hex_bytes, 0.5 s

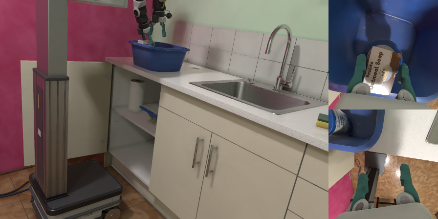R -28 83 1592, 4 100 8, 88 0 -47, 72. L -86 149 1818, 32 91 26, 62 0 -78, 72. Camera 1054, 4 31 95, 99 -12 0

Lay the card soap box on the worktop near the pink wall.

8008008008008008000187FF7FD7FE8057F77FE8EC
